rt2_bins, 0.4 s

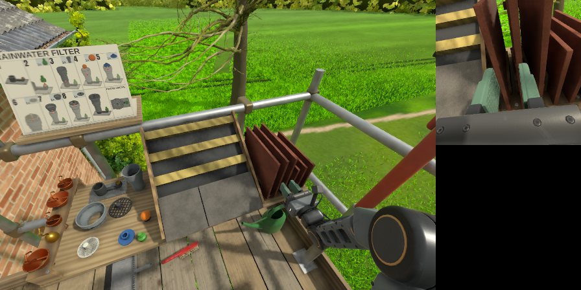R 450 371 169, 36 93 -4, 93 -36 3, 30. Base. Head 52 42. Camera -8 232 736, 46 58 -67, 78 -62 0

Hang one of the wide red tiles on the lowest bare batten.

0 120 133 128 133 131 134 174 128 128 128 128 128
